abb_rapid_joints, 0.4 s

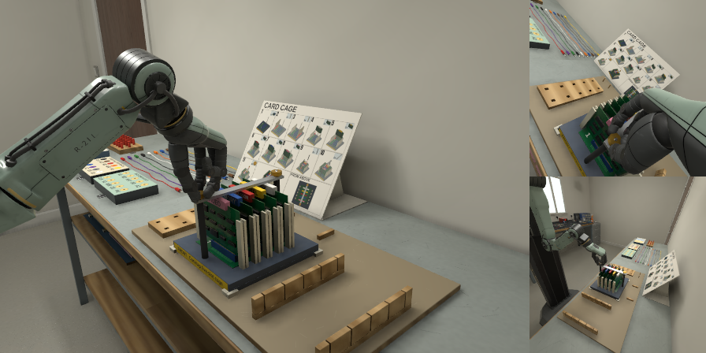R joints -2 -5 129 19 -89 -23, 485 100 183, 1 4 -100, 85 53 3, 7, tips 17 44 147, 33 75 149, 4 65 146, -13 48 73. Torso joints 785. Base. Camera 236 -585 447, 48 82 -32, 86 -51 -4
MoveAbsJ [-2.1,-4.9,128.5,19.2,-89.3,-23.4], vmax, fine, tool0;
g_MoveTo 7.1;
Set_thumb [16.8,44.2,146.5];
Set_index [33.1,75.4,149.5];
Set_middle [3.7,65.4,146.2];
Set_ring [-13.3,48.3,73.2];
Set_torso [784.9];
Set_base [0.0,0.0,0.0];

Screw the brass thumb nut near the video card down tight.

MoveAbsJ [-9.5,-7.6,131.1,4.2,-84.7,-3.1], vmax, fine, tool0;
g_MoveTo 0.0;
Set_thumb [25.3,74.7,132.7];
Set_index [27.7,56.6,142.5];
Set_middle [7.3,57.6,142.6];
Set_ring [-13.4,50.1,68.2];
